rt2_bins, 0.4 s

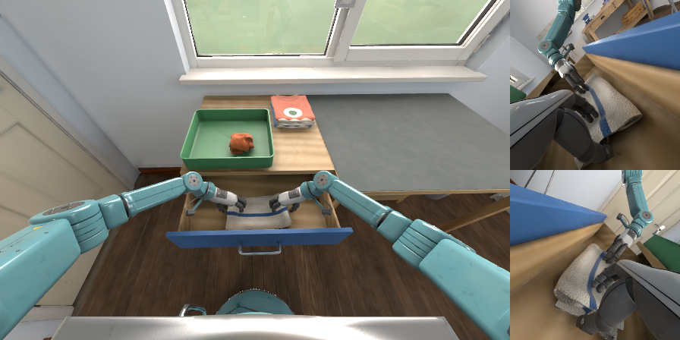R 478 -116 637, 0 11 -99, 1 99 11, 56, tips 15 11 124, 21 82 125, 4 82 126. L 477 94 638, 0 -11 -99, -3 99 -11, 56, tips 15 -11 124, 21 -82 125, 4 -82 125. Base. Head 0 52. Camera 169 0 1293, 62 0 -78, 0 -100 0

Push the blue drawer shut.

0 128 105 132 128 128 128 106 128 128 128 128 128 128 128 128 128 127 151 132 128 128 128 108 128 128 128 128 128 128 128 128 128 128 128 128 128 128
